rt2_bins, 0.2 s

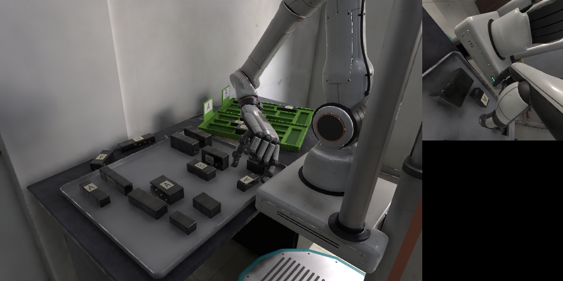R 268 100 65, 2 50 -87, -100 5 0, 65, tips 22 7 177, 22 126 178, 9 62 105, -14 57 94, -30 55 84. Camera -193 732 573, 62 -63 -46, -71 -70 0

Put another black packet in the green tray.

0 128 128 112 128 128 128 161 128 133 128 128 123 128 128 128 128 128 128 128 128 128 128
